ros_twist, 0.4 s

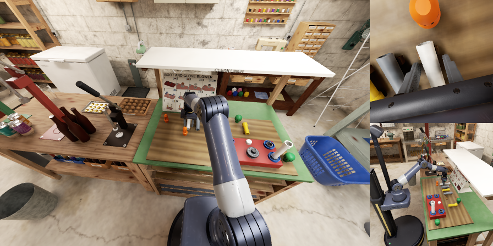R 626 203 32, -9 0 -100, 1 100 0, 44. Base. Camera 21 163 703, 68 8 -73, 11 -99 0

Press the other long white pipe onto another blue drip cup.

twist: {linear: {x: 0.000, y: 0.001, z: -0.001}, angular: {x: 0.00, y: 0.00, z: 0.00}}
gripper: {position: 0.004}
cmd_vel: {linear: {x: 0.000, y: 0.000}, angular: {z: 0.000}}
